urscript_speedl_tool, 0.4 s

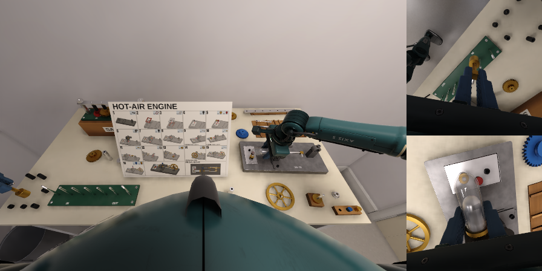R 252 522 349, -5 98 18, 2 -18 98, 30. L -509 386 156, 0 100 0, -49 0 87, 9. Base. Head 0 50. Camera 594, 0 77 64, 100 0 0

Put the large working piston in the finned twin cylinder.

speedl(in_tool([0.034, 0.000, 0.002, 0.00, 0.00, 0.00]), a=5) # right
rq_move(255) # right
speedl(in_tool([0.000, 0.000, 0.000, 0.00, 0.00, 0.00]), a=5) # left
rq_move(255) # left
set_base([0.000, -0.001, -0.003])
set_head([0.00, 0.00])
